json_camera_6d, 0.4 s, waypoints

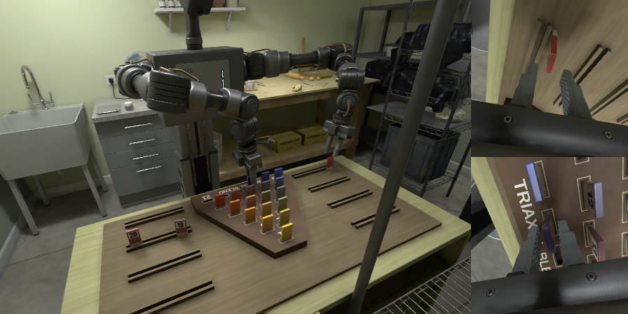R 59 81 909, 14 85 50, 40 42 -82, 23. L 395 -21 1021, -17 93 33, 54 37 -76, 29. Base. Camera 571, -4 -89 -46
{"right": {"position": [0.059, 0.081, 0.909], "rotation": [0.906, -0.318, 0.281, 0.400, 0.416, -0.817], "gripper": 0.023}, "left": {"position": [0.395, -0.021, 1.021], "rotation": [0.825, -0.055, 0.563, 0.540, 0.369, -0.756], "gripper": 0.029}, "base": [0.000, 0.000, 0.000]}

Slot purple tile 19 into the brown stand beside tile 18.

{"right": {"position": [0.048, 0.049, 0.881], "rotation": [0.909, -0.316, 0.274, 0.392, 0.417, -0.820], "gripper": 0.023}, "left": {"position": [0.395, -0.021, 1.021], "rotation": [0.825, -0.055, 0.562, 0.540, 0.369, -0.756], "gripper": 0.029}, "base": [0.000, 0.000, 0.000]}
